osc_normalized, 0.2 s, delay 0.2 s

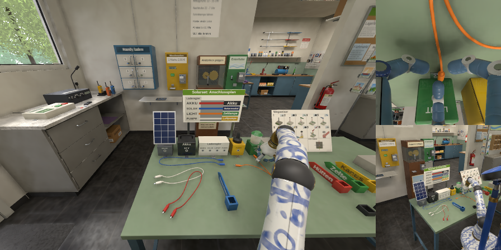R 638 -312 788, 32 7 -95, 43 88 20, 30, tips 0 -23 133, 20 12 133, -20 11 133. Base. Camera 32 150 1331, 90 -1 -45, -1 -100 0

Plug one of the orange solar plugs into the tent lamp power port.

[-0.005, 0.000, -0.046, 0.079, 0.112, -0.243, 0.58, 0.000, 0.000, 0.000, 0.000, 0.000, 0.000, 0.000, 0.000, 0.000, 0.000, 0.000, 0.000]
